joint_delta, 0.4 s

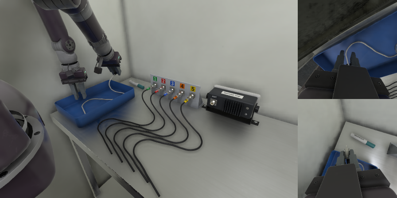R joints -39 62 21 44 -23 20 33, 594 206 107, 51 24 -82, 43 -90 0, 17. L joints 10 43 17 111 0 8 36, 397 248 52, 1 0 -100, 72 -69 1, 22. Torso joints 801. Base. Camera 91 -386 373, 68 54 -50, 59 -81 -6

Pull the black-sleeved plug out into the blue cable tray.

R488537476565698416217483 L514313487649494552439542 B500500500
